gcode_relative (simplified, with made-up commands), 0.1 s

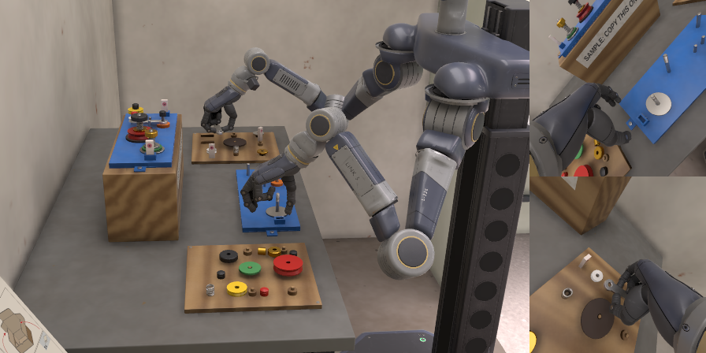R 555 -348 39, 0 -1 -100, 99 11 0, 3, tips 18 33 106, 18 58 108, 6 44 65, -9 41 58, -21 39 53. L 451 170 55, 0 0 -100, -95 31 0, 62, tips 15 -8 124, 23 -85 126, 6 -85 125, -10 -40 66, -21 -39 60. Base. Camera 588 1461 693, -9 -91 -40, -100 9 2

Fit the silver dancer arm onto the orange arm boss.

T1 G91 G1 X-3.4 Y6.8 Z1.0 A-0.1 B0.0 C4.3 S0.0
T1 M100 (middle) 0.0 1.0 -1.5
T1 M100 (ring) -0.9 0.7 -1.7
T1 M100 (little) -0.4 0.9 -0.7
T2 G91 G1 X3.0 Y11.4 Z0.8 A-0.1 B0.1 C2.7 S62.2
